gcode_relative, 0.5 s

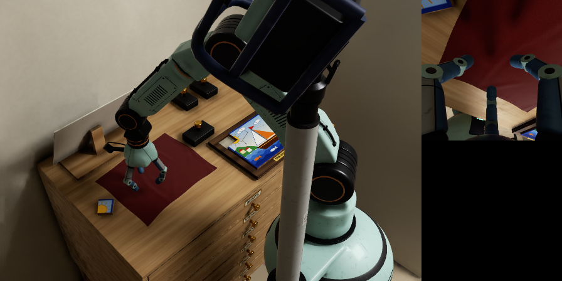R 437 222 54, -1 -1 -100, 14 -99 1, 61, tips 0 -39 147, 33 19 147, -33 19 146. Base. Camera -316 697 1027, 52 -51 -69, -70 -71 0

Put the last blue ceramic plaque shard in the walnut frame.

G91 G1 X23.1 Y103.2 Z-7.3 A0.3 B0.0 C-14.4 S61.9
